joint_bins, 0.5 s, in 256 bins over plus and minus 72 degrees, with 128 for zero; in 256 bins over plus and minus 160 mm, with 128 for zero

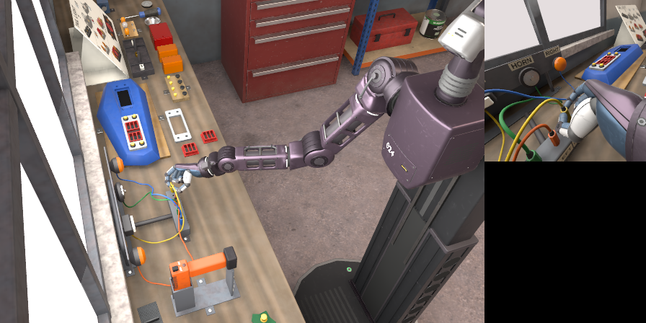R joints 19 10 16 64 13 -22 55, 613 -326 912, 72 38 -59, 47 -88 1, 3, tips 14 28 90, 15 49 91, 6 37 53, -8 35 47, -18 35 43. Torso joints 828. Base. Camera 728 550 2039, -24 -61 -75, -94 33 3

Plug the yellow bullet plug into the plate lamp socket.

127 132 122 120 143 139 128 0 128 128 128 128 128 128 128 128 128 128 128 128 128 128 128 128 128 128 128
